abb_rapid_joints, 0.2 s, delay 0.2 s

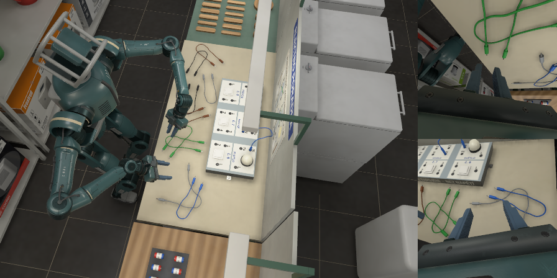R joints 102 80 -121 136 -146 39 61, 442 -241 173, 71 29 -65, 37 -93 0, 60. L joints 85 26 -100 93 -67 62 113, 400 -10 111, -29 -43 -85, 81 -58 2, 23. Torso joints 409. Base. Camera 683 -779 1572, -5 47 -88, 99 17 3
T_ROB_R: MoveAbsJ [101.8,80.1,-121.2,135.7,-146.2,39.3,60.6], vmax, fine, tool0;
T_ROB_R: g_MoveTo 59.8;
T_ROB_L: MoveAbsJ [84.6,25.7,-100.1,93.4,-66.8,62.2,112.6], vmax, fine, tool0;
T_ROB_L: g_MoveTo 22.7;
Set_torso [409.4];
Set_base [0.0,0.0,0.0];

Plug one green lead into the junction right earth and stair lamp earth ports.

T_ROB_R: MoveAbsJ [100.6,91.6,-122.6,136.9,-146.4,32.0,51.6], vmax, fine, tool0;
T_ROB_L: MoveAbsJ [70.9,27.8,-99.3,92.8,-66.4,45.9,112.5], vmax, fine, tool0;
Set_base [0.1,0.0,0.0];
